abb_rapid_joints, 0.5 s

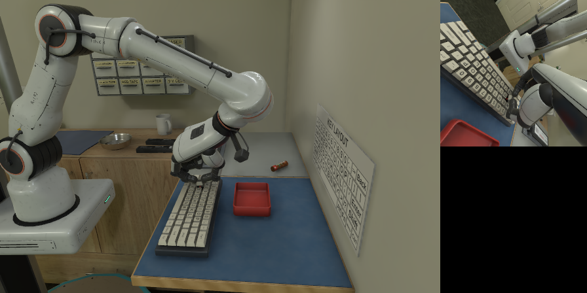R joints 11 28 87 -34 133 114, 512 -17 45, 3 41 -91, -100 8 0, 0, tips 24 51 154, 26 80 158, 9 65 89, -14 61 79, -31 59 72. Torso joints 418. Base. Camera 594 -689 412, -3 93 -37, 100 2 -4
MoveAbsJ [11.1,27.8,87.4,-33.8,133.3,114.3], vmax, fine, tool0;
g_MoveTo 0.0;
Set_thumb [24.5,51.0,154.5];
Set_index [25.9,79.9,157.5];
Set_middle [9.0,64.5,88.9];
Set_ring [-14.4,60.9,79.2];
Set_little [-31.2,59.5,72.2];
Set_torso [417.6];
Set_base [0.0,0.0,0.0];

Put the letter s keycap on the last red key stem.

MoveAbsJ [11.0,28.5,87.6,-34.0,132.6,113.1], vmax, fine, tool0;
g_MoveTo 0.5;
Set_thumb [25.4,57.5,151.6];
Set_index [27.0,73.8,154.6];
Set_middle [9.1,64.6,88.8];
Set_ring [-14.9,60.8,79.1];
Set_little [-30.5,59.4,72.3];
Set_base [-0.2,0.0,0.0];
